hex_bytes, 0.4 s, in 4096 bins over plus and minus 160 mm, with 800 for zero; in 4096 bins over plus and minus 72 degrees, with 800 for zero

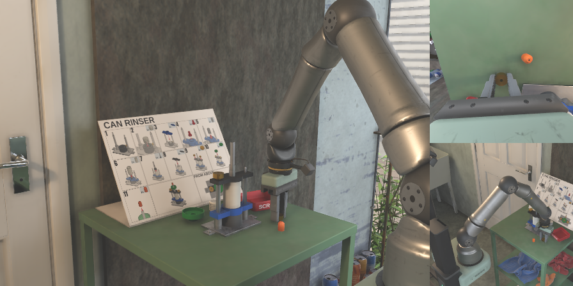R 175 434 1129, 0 100 0, -63 0 -77, 25. Camera 450, 0 20 98, 100 -1 0

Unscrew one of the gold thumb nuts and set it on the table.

8007FF80D800800800ABB
